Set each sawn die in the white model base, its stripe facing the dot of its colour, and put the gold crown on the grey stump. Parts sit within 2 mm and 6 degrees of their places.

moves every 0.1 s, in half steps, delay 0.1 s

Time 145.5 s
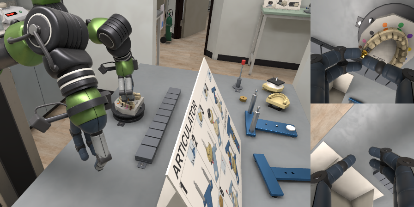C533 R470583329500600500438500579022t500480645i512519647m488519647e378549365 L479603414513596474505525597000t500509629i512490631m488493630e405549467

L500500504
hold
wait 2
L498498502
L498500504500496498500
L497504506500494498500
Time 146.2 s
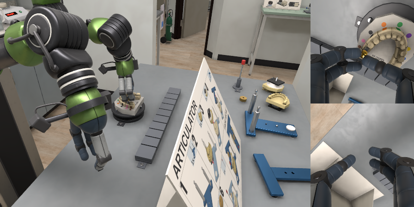C533 R470583329500600500438500579022t500480645i512519647m488519647e378549365 L479603414514596474505525597000t500509629i512490631m488493630e404549467

L497506506
L498508504
L498508502
L498508502
L498508502
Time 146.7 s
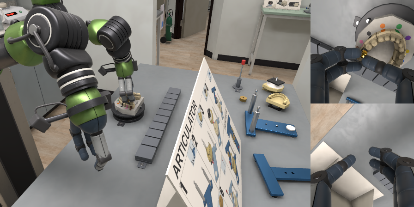C533 R470583329500600500438500579022t500480645i512519647m488519647e378549365 L479605415515596475503525597000t500509629i512490631m488493630e404550468

L498506502
L498504502
hold
hold
hold
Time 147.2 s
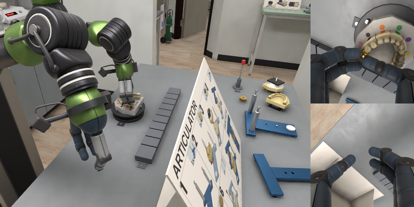C533 R470583329500600500438500579022t500480645i512519647m488519647e378549365 L479606415515596475503525597000t500509629i512490631m488493630e404550468

Lt500499500i500502499
Lt500501500i500501500
Lt500502500i500498500m500498500
Lt500503500i500497500m500497500
Lt500504500i500495500m500495500
Lt500505500m500495500
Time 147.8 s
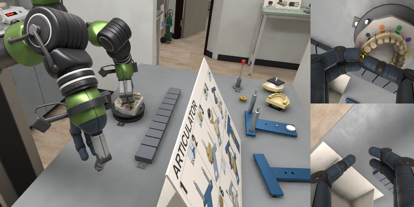C533 R470583329500600500438500579022t500480645i512519647m488519647e378549365 L479606415515596475503525597004t500511629i512488631m488491629e404550468

Li500498499m500496501
Lm500497501
L498496500
L498490500
L498480500
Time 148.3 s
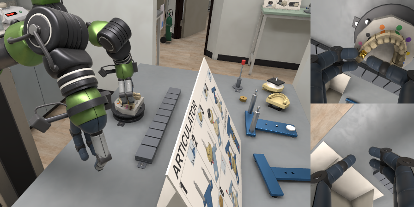C533 R470583329500600500438500579022t500480645i512519647m488519647e378549365 L479606415515596475503525597012t500515629i512486630m488486630e404550468

L498470502
L498460504500504498500t500509500i500491500m500491500
L499448506500512498500t500514500i500486500m500486500
L498440518500522500500
L496430534500532500500t500507500
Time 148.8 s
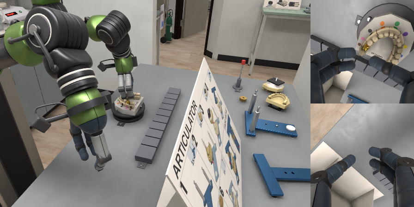C533 R470583329500600500438500579022t500480645i512519647m488519647e378549365 L479599415515596474507525597030t500525629i512477630m488477630e403550468

L494428552500540500500
L492432568500542500500i500499500
L491440580500542500500
L491452583500540500500
L491462580500536500500
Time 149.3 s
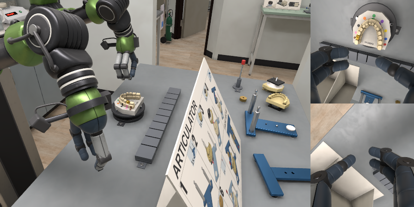C533 R470583329500600500438500579022t500480645i512519647m488519647e378549365 L478585427507595471532526591039t500529629i512472630m488472630e398550473

L492474568500532498500
L494482550500524498500
hold
hold
hold
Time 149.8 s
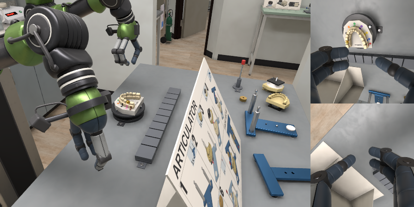C533 R470583329500600500438500579022t500480645i512519647m488519647e378549365 L477581438502595470548526584039t500529629i512472630m488472630e394550476

hold
hold
hold
hold
hold
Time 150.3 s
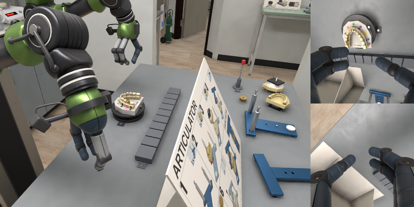C533 R470583329500600500438500579022t500480645i512519647m488519647e378549365 L477581438502595470549525584039t500529629i512472630m488472630e393550476

hold
hold
hold
hold
hold
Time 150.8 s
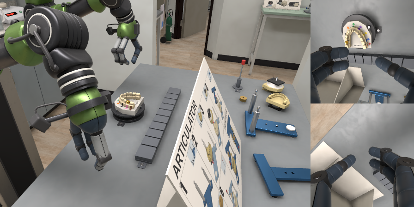C533 R470583329500600500438500579022t500480645i512519647m488519647e378549365 L477581438502595470548525584039t500529629i512472630m488472630e393550476

done
